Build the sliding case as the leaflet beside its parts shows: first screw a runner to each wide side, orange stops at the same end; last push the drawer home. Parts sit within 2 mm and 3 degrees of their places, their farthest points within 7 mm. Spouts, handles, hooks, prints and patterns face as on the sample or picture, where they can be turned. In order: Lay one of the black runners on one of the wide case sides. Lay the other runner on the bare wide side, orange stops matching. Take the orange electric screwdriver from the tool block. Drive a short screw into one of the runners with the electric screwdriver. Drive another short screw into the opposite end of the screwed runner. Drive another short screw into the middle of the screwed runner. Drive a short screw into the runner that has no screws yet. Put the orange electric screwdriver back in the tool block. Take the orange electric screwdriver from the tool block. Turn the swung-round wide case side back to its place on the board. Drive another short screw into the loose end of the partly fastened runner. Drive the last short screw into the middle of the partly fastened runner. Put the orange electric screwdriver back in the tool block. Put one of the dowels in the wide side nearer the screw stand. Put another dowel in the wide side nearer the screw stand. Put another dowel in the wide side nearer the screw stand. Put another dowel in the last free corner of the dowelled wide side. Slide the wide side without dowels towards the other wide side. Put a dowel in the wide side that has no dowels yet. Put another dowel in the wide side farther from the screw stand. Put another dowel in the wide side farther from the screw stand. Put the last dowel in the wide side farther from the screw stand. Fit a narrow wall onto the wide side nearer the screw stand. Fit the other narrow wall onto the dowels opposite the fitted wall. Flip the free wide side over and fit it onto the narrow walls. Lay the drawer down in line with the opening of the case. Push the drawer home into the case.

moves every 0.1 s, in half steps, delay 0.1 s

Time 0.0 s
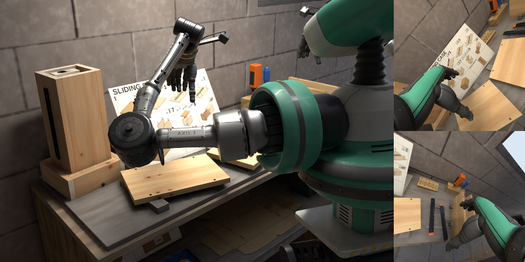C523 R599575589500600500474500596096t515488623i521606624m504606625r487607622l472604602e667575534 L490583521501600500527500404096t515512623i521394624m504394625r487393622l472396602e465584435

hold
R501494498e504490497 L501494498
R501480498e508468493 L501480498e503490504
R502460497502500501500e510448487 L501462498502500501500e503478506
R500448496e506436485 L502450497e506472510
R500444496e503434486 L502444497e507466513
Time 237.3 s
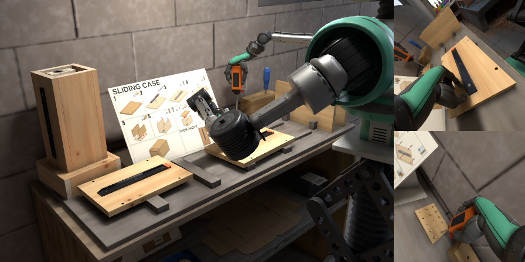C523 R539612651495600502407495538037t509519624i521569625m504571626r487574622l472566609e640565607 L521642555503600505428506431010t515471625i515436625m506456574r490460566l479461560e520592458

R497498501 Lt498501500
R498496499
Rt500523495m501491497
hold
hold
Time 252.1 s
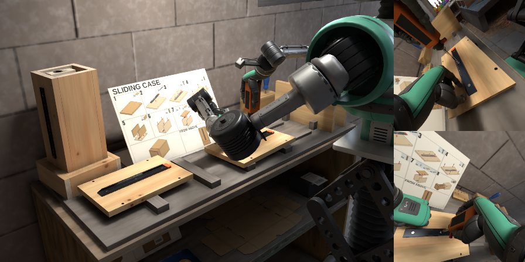C523 R543608568496600506468493594036t510519624i521569626m504571626r487573621l472566609e618570596 L521642555503600505428506431010t515471624i515436625m506456574r490460566l479461560e520592458

R500526504498502499500
R499526506
R500528504
hold
R500528504500502500500
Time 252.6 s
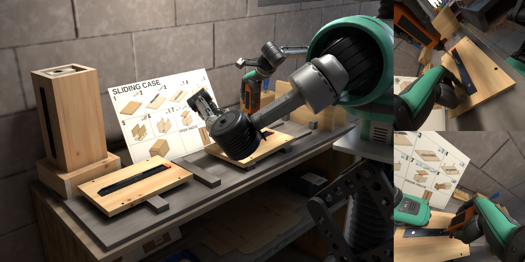C523 R543608568496600506468493594036t510519624i521569625m504571626r487573621l472566609e618570596 L521642555503600505428506431010t515471624i515436625m506456574r490460566l479461560e520592458

Lt501502501
hold
R498528503500500500500
hold
hold
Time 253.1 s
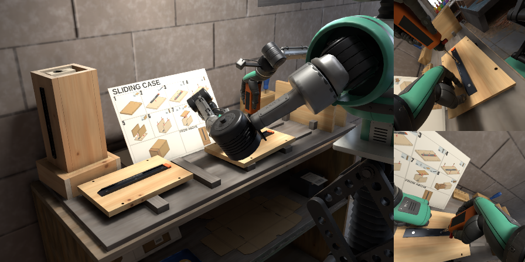C523 R543609568495600506467493594036t510519624i521568625m504571626r487573621l472566609e618570596 L521642555503600505428506431010t515471625i515436625m506456574r490460566l479461560e520592458

R500528504 Lt502502500
hold
hold
hold
hold
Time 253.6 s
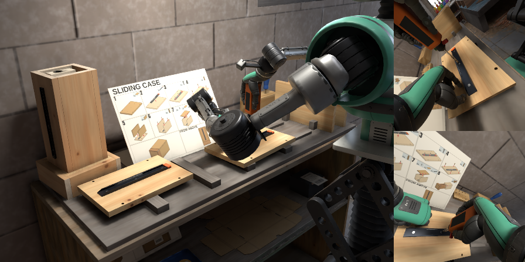C523 R543609568495600506467493594036t509519624i521568625m504571626r487573621l472566609e618571596 L521642555503600505428506431010t515471624i515436625m506456574r490460566l479461560e520592458

hold
hold
hold
Rr500495499
R500524504500504500500
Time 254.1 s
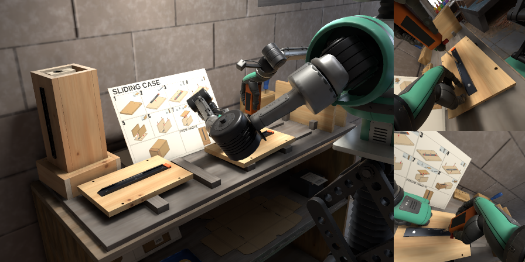C523 R543610568495600506466493594036t507518624i521567625m504571626r487574621l472566609e619571596 L521642555503600505428506431010t515471624i515436625m506456574r490460566l479461560e520592458

R499526506 Lt501501501
R499528506
hold
hold
hold
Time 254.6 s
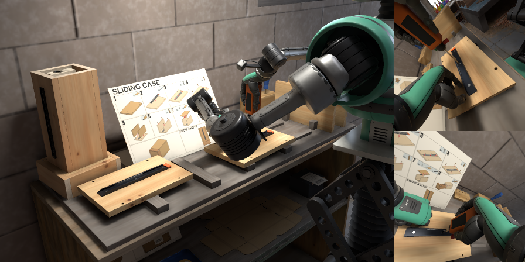C523 R543610568495600505466493594035t504518623i521566625m504570625r487575621l472566609e619571596 L521642555503600505428506431010t515471624i515436625m506456574r490460566l479461560e520592458

hold
R501526505 Lt502501501
R500516504t514540488i499485494m500489496r500496499
R499502506t513536491i499487496m500490497e498490503
R499490506t512533492i499488496m500491497r500497500e494472506
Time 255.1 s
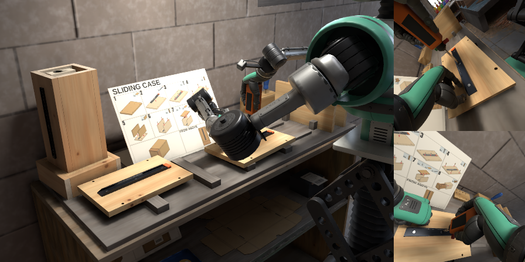C523 R543609568495600505466493594035t505518623i521566625m504570625r487575621l472566609e619571596 L521642555503600505428506431009t515470624i515436625m506456574r490460566l479461560e520592458

R498476503t510531493e494456510
R499468502t506529493i500487496m500491497e493452508
R499468502t502526494i500485496e496456507
R499480502t501525494e498472503 Lt500502501
R497492501t500525494i499486496m500491497e499488502 Lt499502501
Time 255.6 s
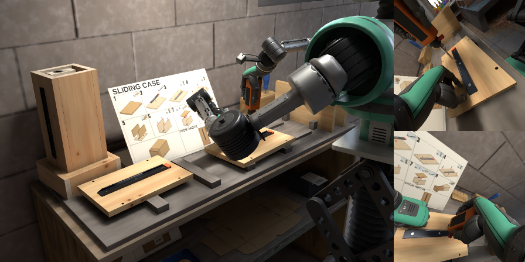C523 R543604569495600506468493594037t511518624i521569626m504571626r487573622l472566609e617561598 L521642555503600505428506431009t516470625i515436625m506456574r490460566l479461560e520592458

Rt500525494
hold
Rt500524495m501492498r501498500
Rt499524495
Ri500487497 Lt499502500
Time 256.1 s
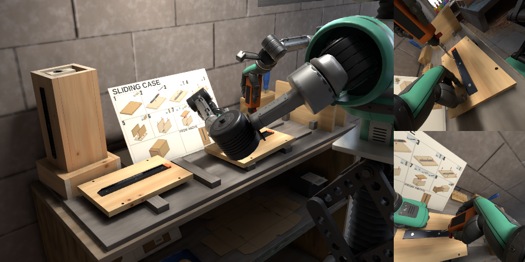C523 R543603569495600506468493595037t509518624i520569625m504571626r487574622l472566609e617560598 L521642555503600505428506431010t516471625i515436625m506456574r490460566l479461560e520592458

R498500499
hold
hold
Rt500524495i500489497
hold
